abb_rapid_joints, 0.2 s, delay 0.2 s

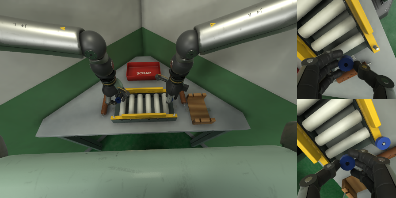R joints 117 27 -124 123 -60 10 -152, 429 -129 127, 0 0 -100, 89 -45 0, 25, tips 0 -20 145, 23 12 145, 0 22 147, -23 14 145. L joints 109 34 -114 123 -71 6 139, 431 149 127, 0 1 -100, -79 61 0, 25, tips 0 21 145, 23 -16 146, 0 -22 147, -23 -14 146. Torso joints 774. Base. Head -2 59. Camera 124 -2 635, 51 -2 -86, -3 -100 0
T_ROB_R: MoveAbsJ [117.4,27.4,-123.9,123.2,-60.3,9.6,-152.1], vmax, fine, tool0;
T_ROB_R: g_MoveTo 24.7;
T_ROB_R: Set_thumb [0.0,-20.0,144.6];
T_ROB_R: Set_index [23.0,12.5,144.7];
T_ROB_R: Set_middle [0.0,22.4,147.1];
T_ROB_R: Set_ring [-23.0,14.2,145.0];
T_ROB_L: MoveAbsJ [109.3,34.2,-113.9,123.2,-71.2,6.1,139.3], vmax, fine, tool0;
T_ROB_L: g_MoveTo 25.5;
T_ROB_L: Set_thumb [0.0,21.4,144.8];
T_ROB_L: Set_index [23.0,-15.7,145.6];
T_ROB_L: Set_middle [0.0,-21.8,146.9];
T_ROB_L: Set_ring [-23.0,-14.5,145.8];
Set_torso [774.1];
Set_base [0.0,0.0,0.0];
Set_head [-2.0,58.8];

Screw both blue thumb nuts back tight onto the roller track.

T_ROB_R: MoveAbsJ [119.7,30.7,-125.6,136.8,-58.8,4.5,-159.8], vmax, fine, tool0;
T_ROB_R: g_MoveTo 9.7;
T_ROB_R: Set_thumb [0.0,-12.8,142.6];
T_ROB_R: Set_index [23.0,12.2,144.9];
T_ROB_R: Set_middle [0.0,11.4,144.1];
T_ROB_R: Set_ring [-23.0,14.1,144.8];
T_ROB_L: MoveAbsJ [109.3,40.0,-113.5,137.4,-72.3,2.1,160.6], vmax, fine, tool0;
T_ROB_L: g_MoveTo 9.6;
T_ROB_L: Set_thumb [0.0,9.1,140.2];
T_ROB_L: Set_index [23.0,-11.7,144.8];
T_ROB_L: Set_middle [0.0,-10.4,143.4];
T_ROB_L: Set_ring [-23.0,-10.3,144.0];
Set_torso [773.2];
Set_base [0.0,0.2,0.0];
Set_head [-2.1,58.8];
